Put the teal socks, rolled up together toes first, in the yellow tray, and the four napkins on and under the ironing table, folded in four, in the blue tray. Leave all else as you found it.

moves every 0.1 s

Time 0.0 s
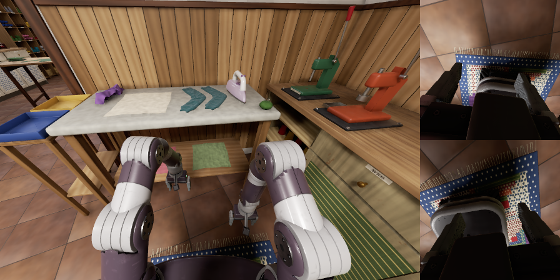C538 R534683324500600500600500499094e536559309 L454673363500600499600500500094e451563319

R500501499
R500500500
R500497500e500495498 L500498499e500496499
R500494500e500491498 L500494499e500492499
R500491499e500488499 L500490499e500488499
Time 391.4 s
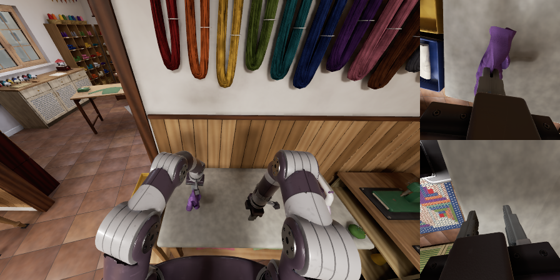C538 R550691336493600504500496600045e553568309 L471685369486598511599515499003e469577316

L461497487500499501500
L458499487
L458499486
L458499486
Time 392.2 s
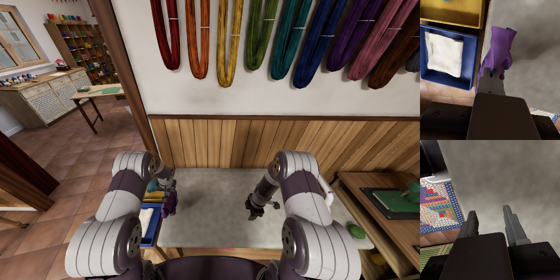C538 R551691336493600504500496600045e553568309 L434684359486598511599515499003e449570311

L458499486
L458499486
L458499487
L458499487
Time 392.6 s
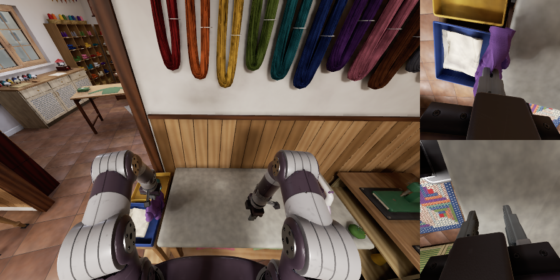C538 R551691336493600504500496600045e553568309 L416684354486598511599514499003e438568308

L458499487
L458499487
L459500487
L460501489
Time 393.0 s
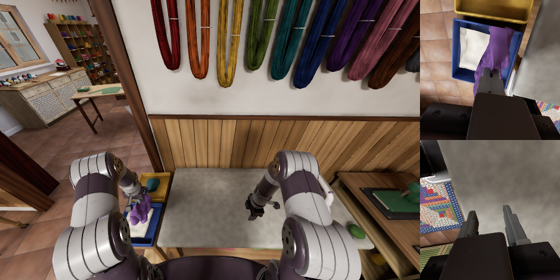C538 R551691337493600504500496600045e553568309 L398684349486598511599514499003e427568306

L461503492500500502500
L462503494
L462503495500500502500
L462503494
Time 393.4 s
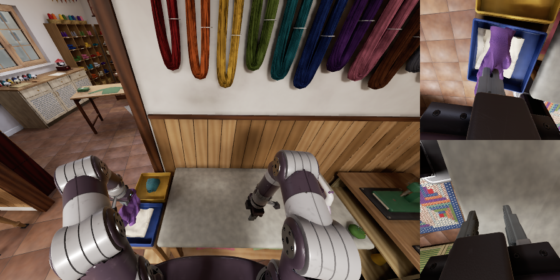C538 R551691337493600504500496600045e553568309 L381686346485598511599516499003e418571305

L462504494500500502500
L462504494
L463503494500500502500
L463503494
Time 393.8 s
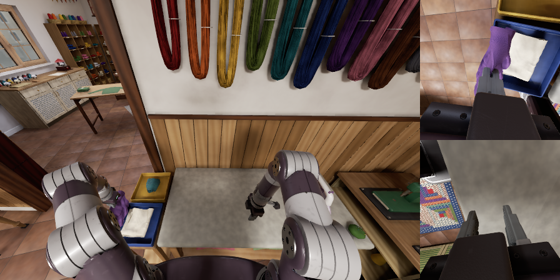C538 R551691337493600504500496600045e554568309 L364687344483598510599517499003e409576303

L462503494
L462503494500499502500
L464504494
L470507495501500502500
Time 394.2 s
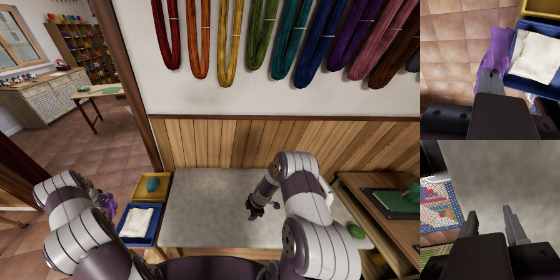C538 R551691337493600504500496600045e554568309 L348689342482598510598518500003e400583302

L476509498501500502500
L478510499500500502500
L480510499500500502500
L489507498
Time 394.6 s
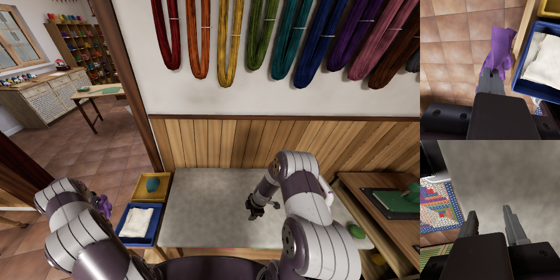C538 R551691337493600504500496600045e554568309 L339694342480598510598520499003e395591301

hold
L502499498
hold
hold
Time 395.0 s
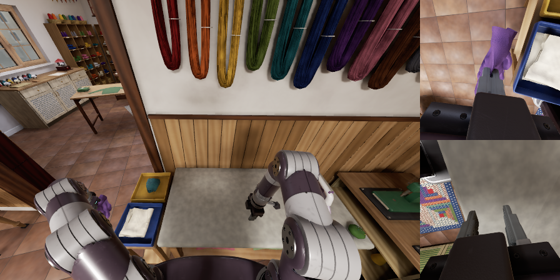C538 R551691337493600504500496600045e554568309 L338694342480597511598520499003e394592301

hold
hold
hold
hold
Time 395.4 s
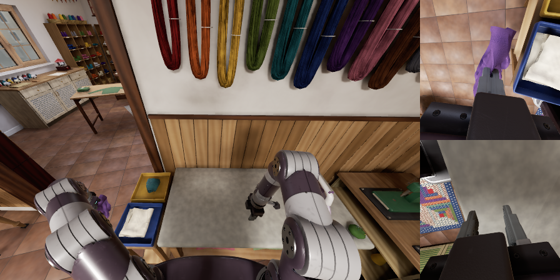C538 R551691337493600504500496600045e554568309 L338694342480597510598520499003e394592301

hold
hold
hold
hold
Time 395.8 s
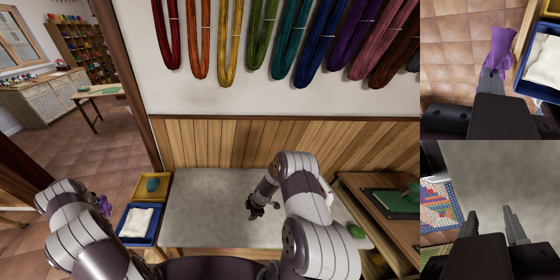C538 R551691337493600504500496600045e554568309 L338694342480597510598520499003e394592301

hold
hold
hold
hold
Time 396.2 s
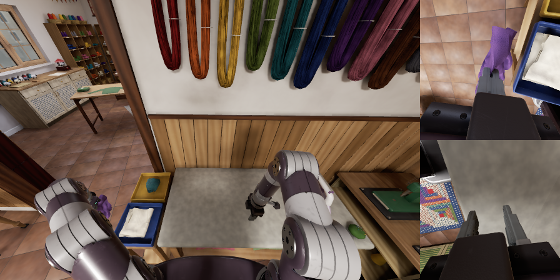C538 R551691337493600504500496600045e554568309 L338694342480597510598520499003e394592301

hold
hold
hold
hold
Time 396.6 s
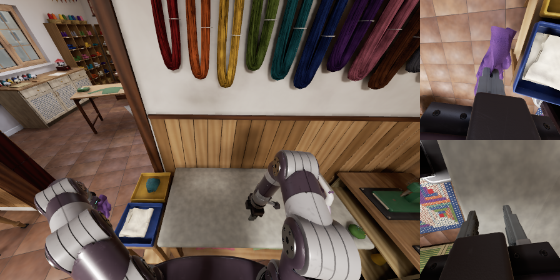C538 R551691337493600504500496600045e554568309 L338694342480597510598520499003e394592301

hold
hold
hold
L520493498
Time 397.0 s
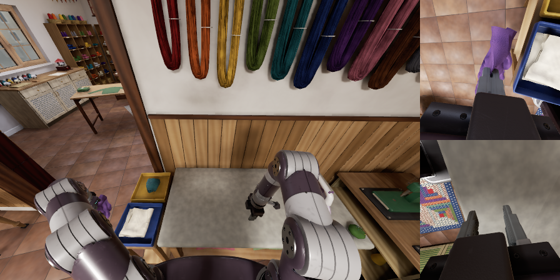C538 R551691337493600504500496600045e554568309 L339694342480597511598520500003e394592301

L538488499500500499500
L546485499
L546486499499500498500
L546486498
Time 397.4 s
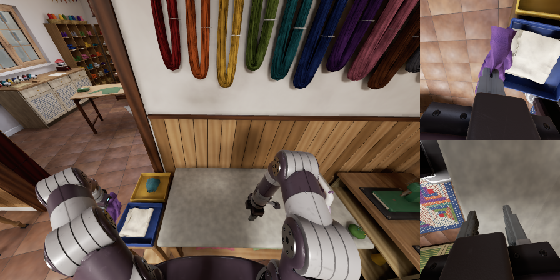C538 R551691337493600504500496600045e553568309 L357688342481598510598519499003e403580302

L545488498499500498500
L549492499499500498500
L553497499499499497500
L556499499
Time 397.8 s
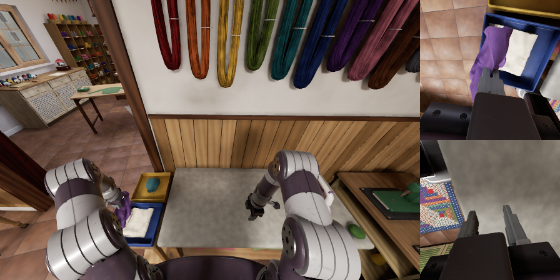C538 R551691337493600504500496600045e554568309 L378685342483598509599517500003e414572303

L556499499500500498500
L556499499500500498500
L556500498500500498500
L556500498499500498500
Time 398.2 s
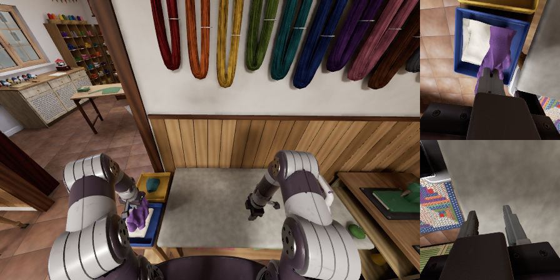C538 R551691337493600504500496600045e553568309 L401685342485598509599515500003e426568303

L556500499499500497500
L557500499
L556500499500500498500
L556500498500500497500
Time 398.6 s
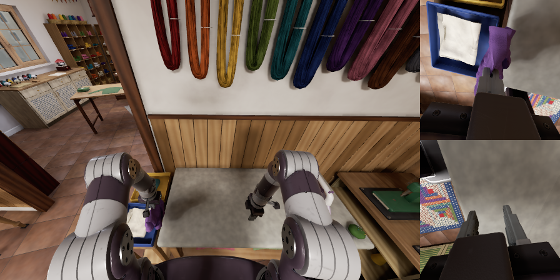C538 R551691337493600504500496600045e553568309 L424685343487599508599513499003e439566304

L556500498
L557500498500500498500
L557500498500500497500
L557501498
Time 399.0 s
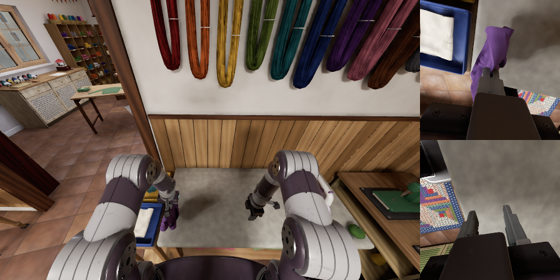C538 R551691337493600504500496600045e553568309 L446685343489599508599511500003e452565303

L556501499500500497500
L556500499
L556500498499500498500
L557500498499500497500
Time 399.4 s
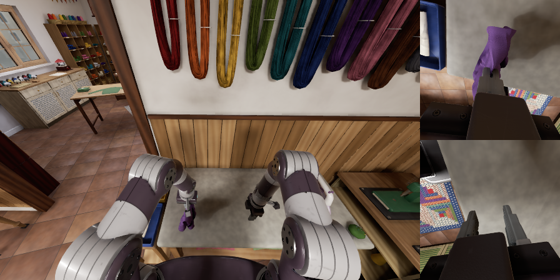C538 R551691337493600504500496600045e553568309 L469685343491599507600509500003e464567303

L556500498
L556500499500500497500
L555501499
L545505498500500497500
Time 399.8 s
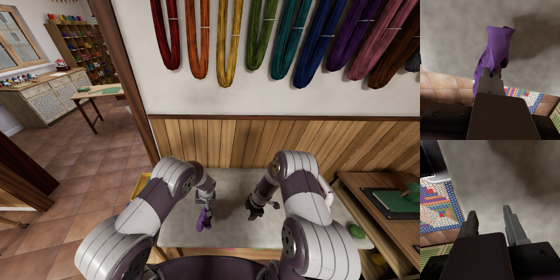C538 R550691337493600504500496600045e553568309 L491685343493600508600507499003e476569302

L536509498500500496500
L531510499500500495500
L526511498500500495500
L513513498500500495500
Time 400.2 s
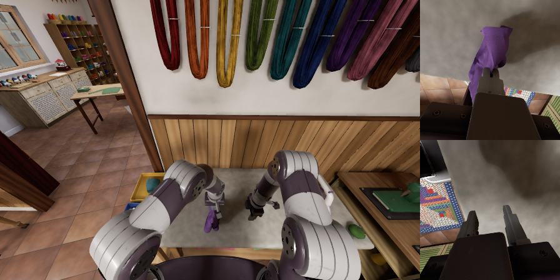C538 R550691336493600504500496600045e553568309 L503690342500600507600500499003e482574304

L499513499500500495500
L490513499500500495500
L488514499500500496500
L487513499501500496500
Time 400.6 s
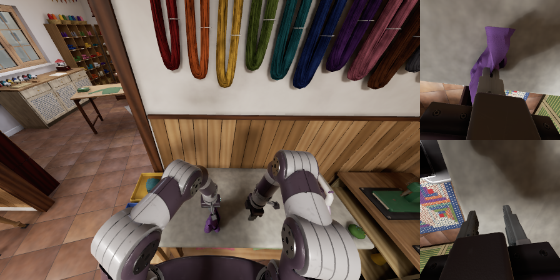C538 R550691337493600504500496600045e553568309 L499695343507600507600493499003e480577307

L485512499501500496500
L484511499500500496500
L485510499500500496500
L485510499500500496500
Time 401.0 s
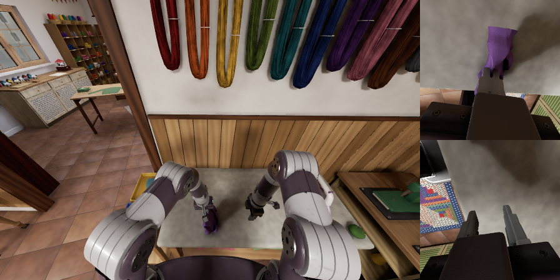C538 R550691336493600504500496600045e553568309 L491700343514599507599486499003e474580308

L484511498500500496500
L484511498500500495500
L484511499500500495500
L484511499501500496500
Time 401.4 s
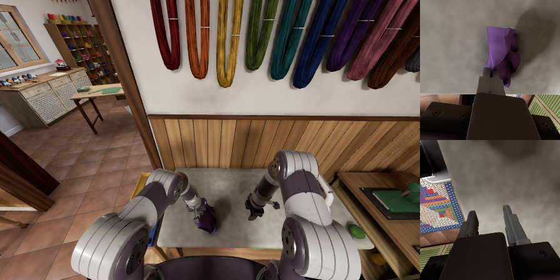C538 R550691337493600504500496600045e553568309 L484705343521598507598479500003e466586307

L483512499501500496500
L482513498500500495500
L482513498500500495500
L482513498500500495500
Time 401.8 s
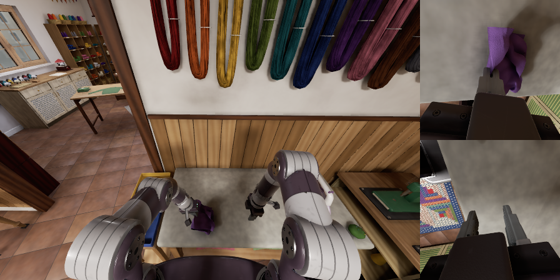C538 R550691337493600504500496600045e553568309 L476711343529596507596471499003e458592305

L482514498500500495500e480516512
L482514498500500495500
L482513499501500496500
L484511498501500496500e481514511
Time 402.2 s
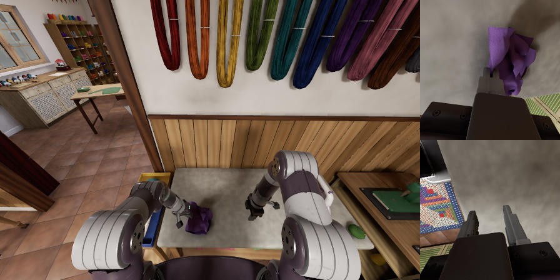C538 R551691336493600504500496600045e553568309 L468717343536593507593464499003e451599307

L486509497500500496500
L487508498500500497500
L487508499500500497500
L487508498500500496500
